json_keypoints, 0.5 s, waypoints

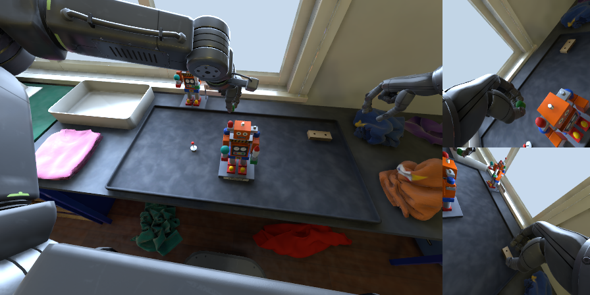R 499 -324 281, 0 0 -100, 87 49 0, 20, tips 12 23 104, 20 55 105, 6 55 105, -8 34 55, -18 33 50. L 498 33 264, 0 0 -100, -97 25 0, 8, tips 13 -28 104, 20 -49 105, 5 -48 105, -9 -35 47, -18 -35 43. Base. Camera 128 9 554, 61 9 -79, 14 -99 0
{"right": {"points": [498.8, -324.3, 400.9, 481.7, -334.3, 280.9, 516.4, -314.6, 280.9], "thumb": [12.3, 22.7, 104.4], "index": [19.8, 55.1, 105.3], "middle": [5.7, 55.4, 104.9], "ring": [-8.4, 34.1, 55.3], "little": [-17.7, 33.1, 49.9]}, "left": {"points": [498.0, 32.9, 383.8, 484.7, 36.5, 263.7, 512.0, 29.5, 263.8], "thumb": [12.7, -27.6, 103.8], "index": [20.2, -48.9, 105.4], "middle": [4.7, -47.8, 104.9], "ring": [-8.8, -35.1, 46.9], "little": [-18.4, -35.0, 42.6]}, "base": [0.0, 0.0, 0.000]}

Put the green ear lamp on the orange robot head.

{"right": {"points": [498.8, -324.7, 400.9, 481.6, -334.7, 280.9, 516.5, -314.9, 280.9], "thumb": [12.3, 22.2, 104.4], "index": [19.8, 55.0, 105.3], "little": [-17.4, 33.1, 50.1]}, "left": {"points": [464.0, -36.8, 370.2, 454.1, -34.6, 250.3, 473.5, -39.6, 250.2], "thumb": [13.9, -38.7, 99.7], "index": [18.1, -41.1, 102.7], "middle": [5.3, -43.2, 102.7], "ring": [-9.0, -35.3, 46.7], "little": [-18.0, -35.0, 42.5]}, "base": [-0.1, 0.0, 0.000]}
